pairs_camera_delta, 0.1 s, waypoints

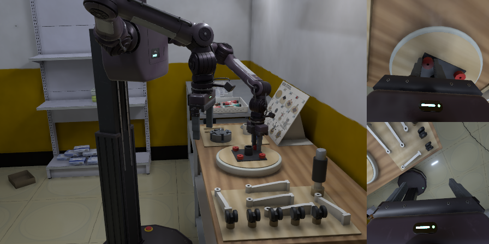R 62 23 1100, 3 95 30, -39 29 -88, 110. L 349 119 1678, 3 95 31, 41 27 -87, 28. Base. Camera 693, -3 -95 -30

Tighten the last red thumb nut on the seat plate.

R: position x=+1 y=+0 z=+0 | L: position x=+1 y=+0 z=-1 rotation rx=+0.3 ry=+27.7 rz=+8.6 grip=-28 | base forward=+0 left=+0 turn_left=+0.0
